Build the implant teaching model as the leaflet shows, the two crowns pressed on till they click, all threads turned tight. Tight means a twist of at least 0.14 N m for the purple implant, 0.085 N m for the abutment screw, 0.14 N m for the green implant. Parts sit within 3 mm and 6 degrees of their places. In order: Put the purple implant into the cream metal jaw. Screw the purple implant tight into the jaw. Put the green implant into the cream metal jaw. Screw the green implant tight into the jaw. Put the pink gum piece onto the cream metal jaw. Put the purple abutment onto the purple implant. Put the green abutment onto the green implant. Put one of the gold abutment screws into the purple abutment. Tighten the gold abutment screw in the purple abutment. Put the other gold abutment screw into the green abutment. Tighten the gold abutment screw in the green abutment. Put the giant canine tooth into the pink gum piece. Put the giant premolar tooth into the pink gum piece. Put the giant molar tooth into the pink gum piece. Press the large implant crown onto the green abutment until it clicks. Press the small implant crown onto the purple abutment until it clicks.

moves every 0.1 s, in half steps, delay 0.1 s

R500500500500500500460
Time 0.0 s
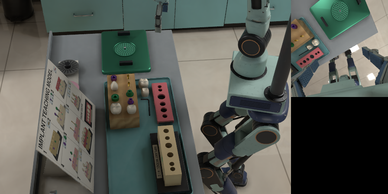C545 R521771630501600500521500598138e599676598

R494502496500494500460
R486508487500484500460
R469516472500466500460
R450524458500446500460
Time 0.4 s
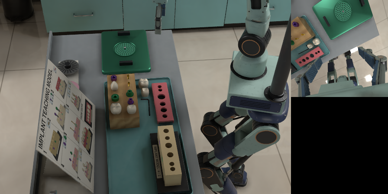C545 R519772628501600500512500599113e598676598

R430534443500426500460
R414542430501410502460
R406546423501402502460
R405546421501400502500
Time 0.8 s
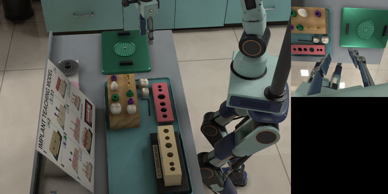C545 R503780614501600500453500588055e586679601

R405546421501398502500
R405546419499398503500
R412546426499406503500
R426546438501420502500
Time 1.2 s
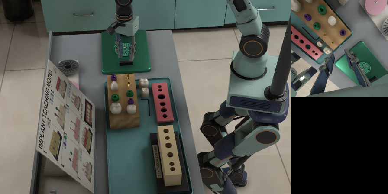C545 R482790596501600500405501530037e566688604

R446542455501442502500
R464536472499464503500
R482526488499482503500
R494516496
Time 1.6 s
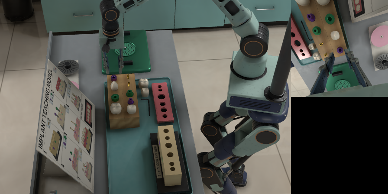C545 R472799587501600500400501492037e552697604

hold
R501502502
hold
hold
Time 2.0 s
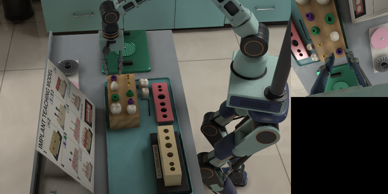C545 R472801587500600500400500490037e551698604

hold
R501504497500498500500
R501510497
R500516500
R500522500
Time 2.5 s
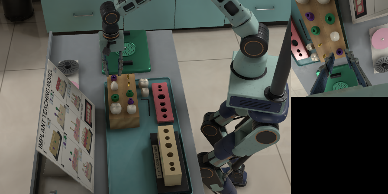C545 R472801587500600500401500490037e551698604

R500526500
R500526500
R500518500
R500512500
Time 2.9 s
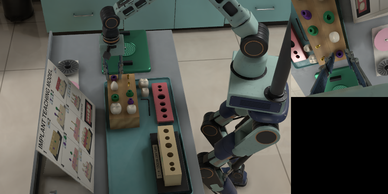C545 R472807587500600500401500490037e550700604

hold
hold
hold
R500500500500500500463
hold
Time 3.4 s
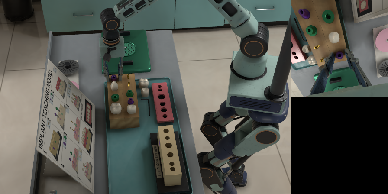C545 R472808587500600500401500490037e549700604

hold
hold
hold
hold
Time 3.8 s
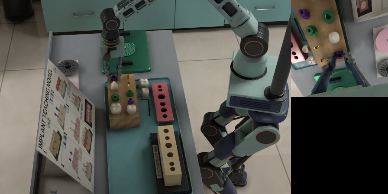C545 R472808587500600500401500490024e549700604

R501494502
R501484502
R500466500
R499446498
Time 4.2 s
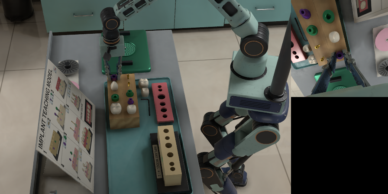C545 R472807587500600500401500490024e550700604

R500424500
R500408500
R504404494500496500500
R509418485500492500500
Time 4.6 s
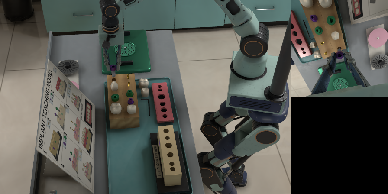C545 R472791587500600500401500490024e555695603

R520436470499482498500
R531458450499470498500
R542476430502458499500
R552486413500446500500
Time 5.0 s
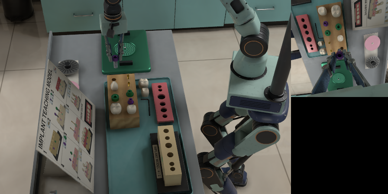C545 R476777581500600500403500476024e560691601

R558492406500442500500
R561496402499440498500
R561500402499440498500
R560502405499440498500
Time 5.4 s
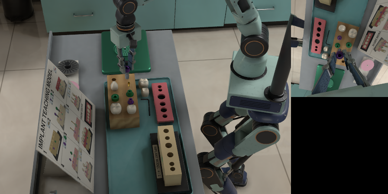C545 R489774560500600500422500437024e567686596

R559504403500440500500
R559506403500442500500
R561514402499440498500
R561520402499440498500
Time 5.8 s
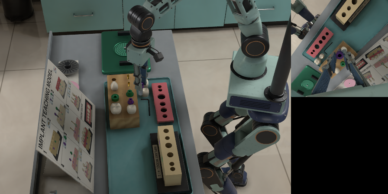C545 R502775539499600501459500409024e570685592

R559526403497440499500
R560532401498440501500
R556536411500446500500
R548536423500454500500
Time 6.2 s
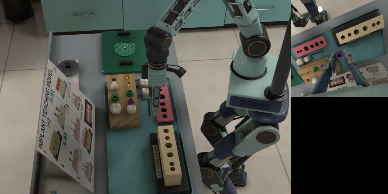C545 R516781518500600500504500400024e567687586

R535532444497464499500
R522528465497478499500
R512522482498488501500
R504514494
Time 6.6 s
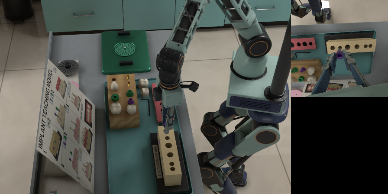C545 R524788505500600500531500405024e562691580

R500506500
R498502501
hold
hold
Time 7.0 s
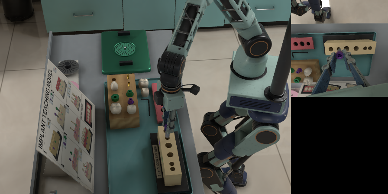C545 R525790504500600500534500406024e561691579

hold
R501504502
R502508506
R502510506
R502510504
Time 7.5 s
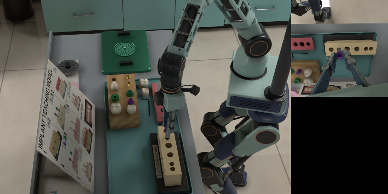C545 R525792505500600500533500406024e561691580

R501510502
R500510500
R500512500
R500512500
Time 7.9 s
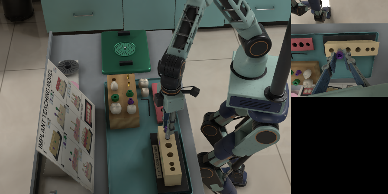C545 R525794505500600500533500406024e561692580

R500510500
R500510500
R500512500
R500512500
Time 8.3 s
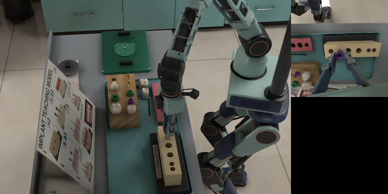C545 R525797505500600500533500406024e560692579

R500510500
R500510500
R500510500
R500510500
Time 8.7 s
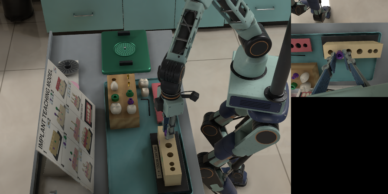C545 R525799505500600500533500406024e559693579

R500512500
R500512500
R500510500
R500500500
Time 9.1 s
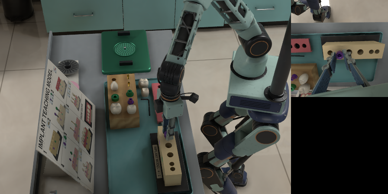C545 R525801505499600500533500406024e558694578

hold
hold
hold
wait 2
R500500500499546498500
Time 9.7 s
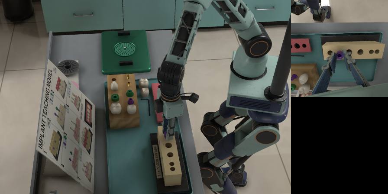C545 R525801505500600500533500406024e558694578

R502500499499592498500
R501500497500606500500
R501500497500606500500
R499500498500606500500
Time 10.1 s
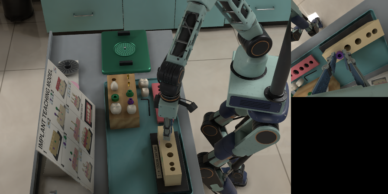C545 R525801505500600500469500405024e561692575

R499500498500606500500
R499500498498608501500
R499500498498608501500
R499500498498606501500
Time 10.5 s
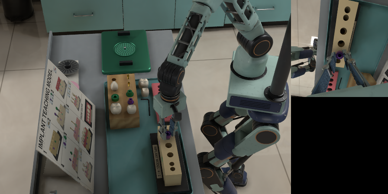C545 R525801505500600500409500458024e566690571

R499498498498608501500
R499498498498606501500
R499498498498608501500
R499498498498608501500
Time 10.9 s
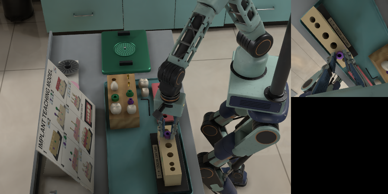C545 R525801505500600500407500538024e570689568

R499498498500608500500
R499498498498608501500
R499498498498608501500
R500498500497606499500
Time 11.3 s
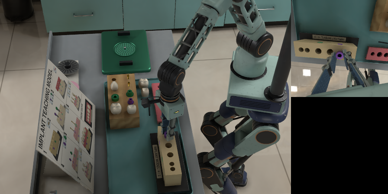C545 R525801505500600500465499594024e574688564

R500498500497608499500
R500498500498608501500
R500498500498606501500
R500498500498606501500
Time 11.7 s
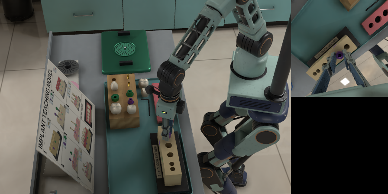C545 R525802505500600501545499589024e577688561

R502498499498608501500
R502498499498606501500
R502498499498606501500
R502498499498606501500
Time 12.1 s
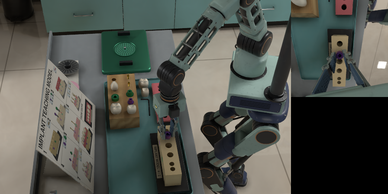C545 R525802506500600500596500528024e580688558

R502498499498600501500
R501498497500562500500
R501498497500522500500
hold
